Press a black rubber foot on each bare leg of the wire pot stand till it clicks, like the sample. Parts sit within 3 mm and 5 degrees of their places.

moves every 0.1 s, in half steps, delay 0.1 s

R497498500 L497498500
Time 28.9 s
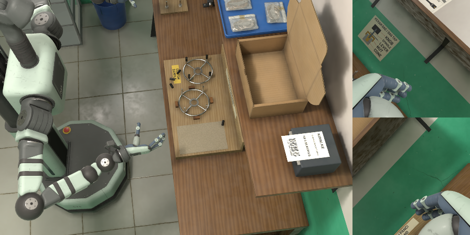C563 R467845412542491590591510459081t513490603i518589604m503590605r489590602e370832340 L457825554576494435435488425081t513510603i518411604m503411605r489410602e338829590

B501497500
B502488500
B505476500
B508464500
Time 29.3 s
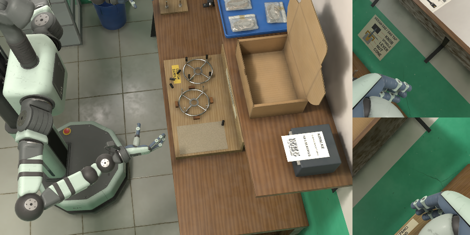C563 R468844409542491591591510459081t513490603i518589604m503590605r489590602e371833335 L457825551576493435435488425081t513510603i518411604m503411605r489410602e339829585

B510454499
B511446499
B512441500
B513438500
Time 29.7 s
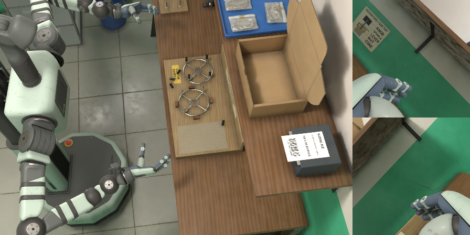C563 R474845385542491590591510459081t513490603i518589604m503590605r489590602e377833313 L464825527575494435434488425081t513510603i518411604m503411605r489410602e345829563

L497500502 B513437500
B513438499
B512440500
B511446500
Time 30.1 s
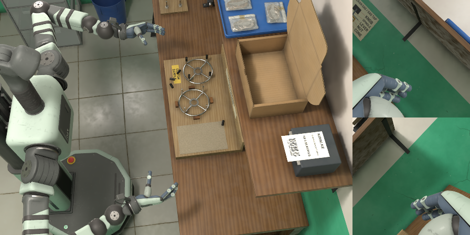C563 R481845358542491590591510459081t513490603i518589604m503590605r489590602e384833286 L471825500575494435434488425081t513510603i518411604m503411605r489410602e352829537

B510455500
B508464499
B505474500
R498498507 B503486500
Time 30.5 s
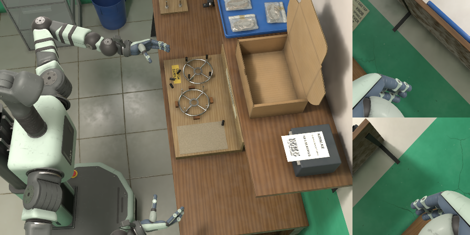C563 R485845341542490590591510459081t513490603i518589604m503590605r489590602e388832270 L475825483575494435435488425081t513510603i518411604m503411605r489410602e356829520

hold
hold
hold
hold
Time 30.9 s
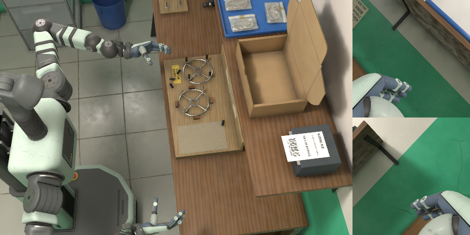C563 R485845342542491590591510459081t513490603i518589604m503590605r489590602e388832269 L475825484575494435434488425081t513510603i518411604m503411605r489410602e356829519

hold
hold
hold
hold
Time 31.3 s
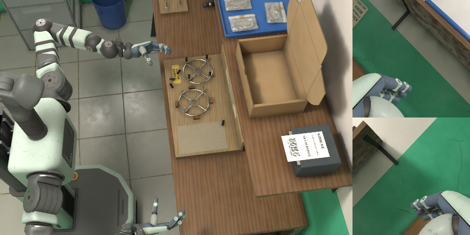C563 R485845341542491590591510459081t513490603i518589604m503590605r489590602e388832269 L475825483575494435434488425081t513510603i518411604m503411605r489410602e356829519

hold
Li499500500m500506500r500501500
Li498500500m500528495r500517501
Li496500500m501547477r501544490
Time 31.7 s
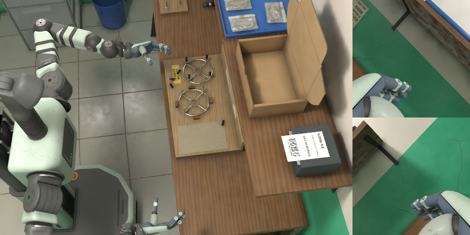C563 R485845341542491590591510459081t513490603i518589604m503590605r489590602e388832269 L475825483575494435434488425081t513510603i517411604m503421605r489415603e356829519

Li496500500m502542464r502553464
Lm503523467r502536457
hold
Lm500502493
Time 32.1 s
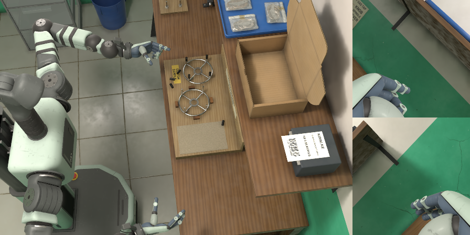C563 R485845341542491590591510459081t513490603i518589604m503590605r489590602e388832269 L475825483575494435434488425060t513511603i513412604m505463566r492467560e356829519

Lm500500495r500500495
Lt500499501i500502501r500499496
L499498498505502503500t500495501i500505501
L499500498512502509500t500492501i500508498
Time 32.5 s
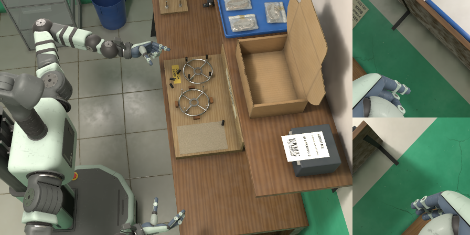C563 R485845341542491590591510459081t513490603i518589604m503590605r489590602e388832269 L475825483575495434434489426058t513509604i513415605m505463562r492466556e356829519

L498502501518504514500t500490497i500510493
L498504501524506517500t500490494i500510489
L500506503529506521500t500493494i500509489
L501510504530506522500i500509493
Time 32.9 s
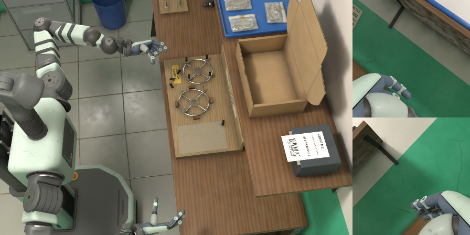C563 R485845341542491590591510459081t513490603i518589604m503590605r489590602e388832269 L475827484572519433433494426031t516491604i513431593m505463562r492466556e358827520

L502514506530506522500i500509497
L502518506530506522500t499505490i501509499
L504522505530506522500t499501489i501505500
L505526506530506522500t500495491i501505500
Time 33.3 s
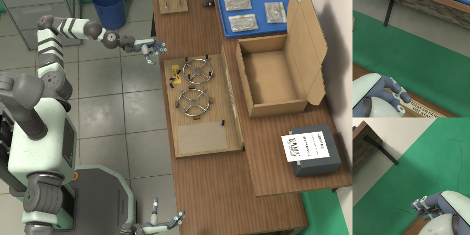C563 R485845341542491590591510459081t513490603i518589604m503590605r489590602e388832269 L476831485565541436430498428030t513494596i514440592m505463562r492466556e364825522

L506528508530506522500t501491494i501504500
L506528508530506522500t501490497
L506530508530506522500t501490499i500502500
L506532508532506521500
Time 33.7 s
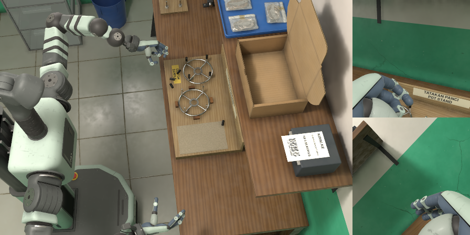C563 R485845341542491590591510459081t513490603i518589604m503590605r489590602e388832269 L477839487553565445427501432017t514483591i515444592m505463562r492466556e374823523

L506534508532506521500t500499499i501505498m500500499r500500499
L507534509530506522500t500502500i499500500m500501500
L509536508530506522500t500499500i499499500
L509536508530506522500t500496500m500500501
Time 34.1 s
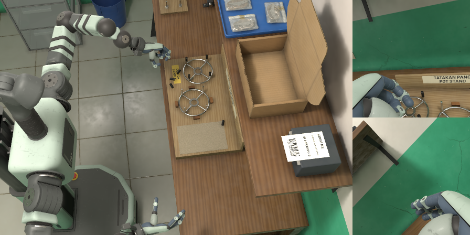C563 R485845341542491590591510459081t513490603i518589604m503590605r489590602e388832269 L479847489538583460423504436015t514482591i514445591m505464562r492466555e385822523

L507536509530506522500
L506536508530506522500t501495498i501506498m500500499r500500499
L507536505530506522500t501499500i500500501m499500500r500500501e554488488
L508536504529506521500i500499501r500500501e549470485
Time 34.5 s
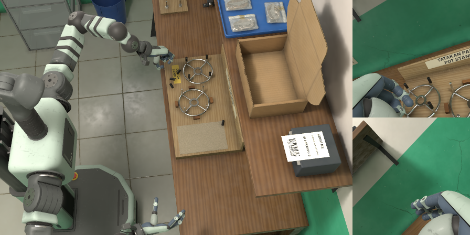C563 R485845341542491590591510459081t513490603i518589604m503590605r489590602e388833269 L480857492520596481419505442009t515477590i515446591m505464562r492466555e397820521

L507534505530506522500t500501501m500500501e545454483
L506530508530506522500e546448477
L505530506530506522500e547448473
L504528505530506522500e551452468
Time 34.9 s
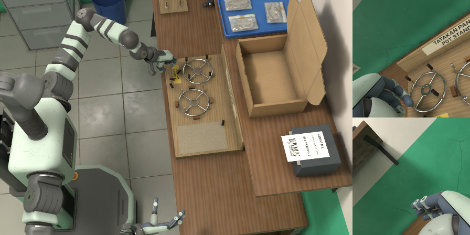C563 R485845341542491590591510459081t513490603i518589604m503590605r489590602e388833269 L482863494505600500416504446011t515477591i515445592m505464563r492466556e406810516

L501524504530506522500e552452462
L501524504530506522500e552454456
L501518502529506521500e551456452
L501514502525506519500e549464452
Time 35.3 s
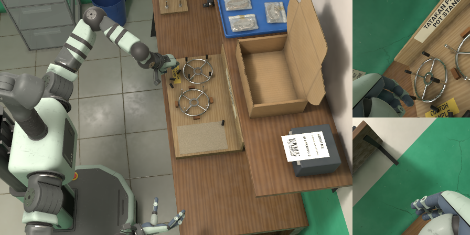C563 R485845341542491590591510459081t513490603i518589604m503590605r489590602e388833269 L482868495490597522413502451011t515477591i515445592m505464563r492466556e417800507

L500510500520504515500e539468456
L498506501517504512500e530472461
L497504500512502509500
L497502500507502505500e514486479
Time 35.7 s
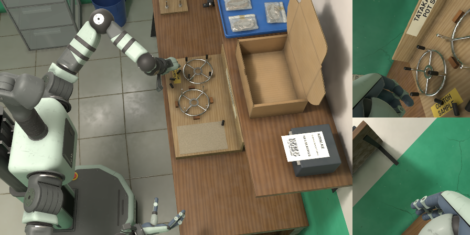C563 R485845341542491590591510459081t513490603i518589604m503590605r489590602e388833269 L482869495481592535412500453011t515477591i515445592m505464563r492466556e424794499

hold
hold
L498500501500500500500
hold
L498502501
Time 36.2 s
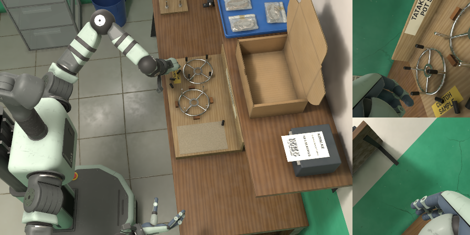C563 R485845341542491590591510459081t513490603i518589604m503590605r489590602e388833269 L482869496481591536411500454011t515477591i515445592m505464563r492466556e424793498

L498518501e508500491
L500538500e518502484
L503558500e527506476
L504574502e534520476
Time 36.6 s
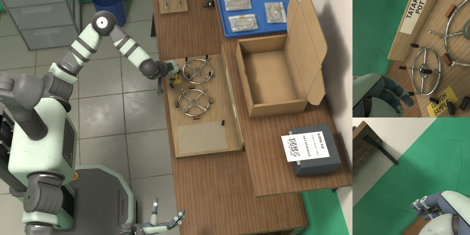C563 R485845341542491590591510459081t513490603i518589604m503590605r489590602e388833269 L483877496481591536411500454011t515477591i515445592m505464563r492466556e427793495

L502582503e536538484
L501582502500498500500
L498568501
L497554500
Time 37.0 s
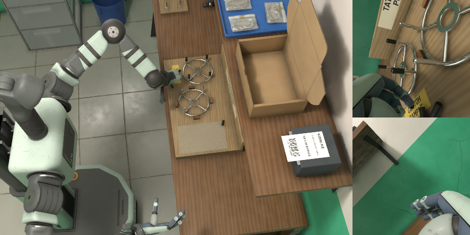C563 R485845341542491590591510459081t513490603i518589604m503590605r489590602e388833269 L484894496480591536412500453011t515477591i515445592m505464563r492466556e434801492

L497536500
L497522500
L498510501
Li500499500
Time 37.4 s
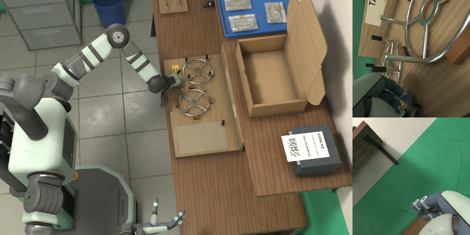C563 R485845341542490590591510459081t513490603i518589604m503590605r489590602e388833269 L484899496481591536412500453010t514477590i515445591m505464563r492466556e436804491

hold
hold
Lt500497500i500503501
L497500500t500495500i500504501
hold
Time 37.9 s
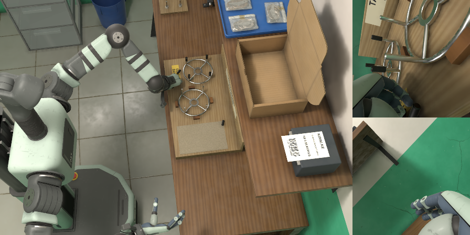C563 R485845341542491590591510459081t513490603i518589604m503590605r489590602e388832269 L484899496481591536412500453008t514475590i515446592m505464563r492466556e436804491

Li501505500
Lt500498500
hold
Lt500499500
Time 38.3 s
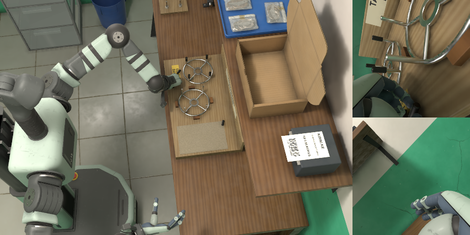C563 R485845341542491590591510459081t513490603i518589604m503590605r489590602e388833269 L484899496481591536412500453003t515472590i515449592m505464563r492466556e436804491

Lt500502500i500501500
Lt500500499i500503499m500500498r500500499
Li500504499m500500497r500500497
L496502501
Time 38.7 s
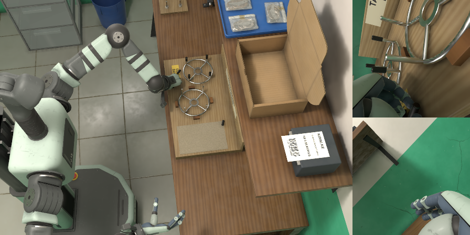C563 R485845341542491590591510459081t513490603i518589604m503590605r489590602e388833269 L484899496481591536412500453002t515472590i515451591m505464560r492466554e436804491

Lt500499500m500500498
L496496501493500498500m500500498r500499498
L497490500487500493500
L499482498482498486500t500498500i500502500m500499498
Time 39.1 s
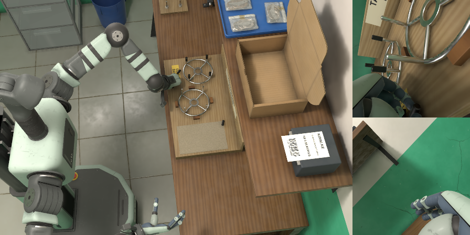C563 R485845341542491590591510459081t513490603i518589604m503590605r489590602e388833269 L484898496483593532412500453001t515472590i515452591m505464558r492465552e434804494

L499478498478498484500
L500474497472498484500t500498499
L505472496470498481500t500498499i500502499
L507472492470496481500
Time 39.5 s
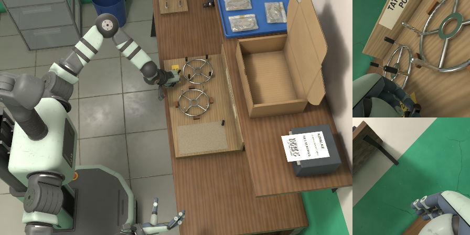C563 R485845341542491590591510459081t513490603i518589604m503590605r489590602e388833269 L485893494497599510413502451001t514471590i515452592m505463557r492465551e422802504

L507472492470496481500m500501501
L508472491470498481500t500499500
L509472493470498481500m500500501r500500501e442530540
L510474490470498481500m500500501
